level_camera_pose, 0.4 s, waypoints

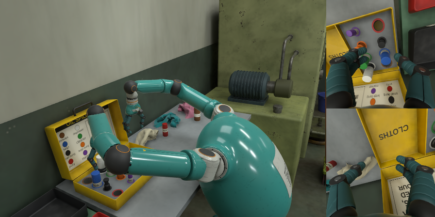R -189 610 1274, 1 100 0, -74 0 -67, 71, tips 0 -44 146, 12 43 147, -12 44 146. L -295 617 956, 0 100 0, -75 0 -66, 61, tips 0 40 146, 12 -39 147, -12 -39 147. Base. Camera 1643, -2 37 93, 100 6 0
R453652568501600500426500433071t500500500i500500500m500500500 L426654489500600500425500434061t500500500i500500500m500500500 B500500500

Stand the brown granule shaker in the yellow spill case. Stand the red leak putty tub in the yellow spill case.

R453652569501600500426500433071 L426654489500600500425500434062 B495433444
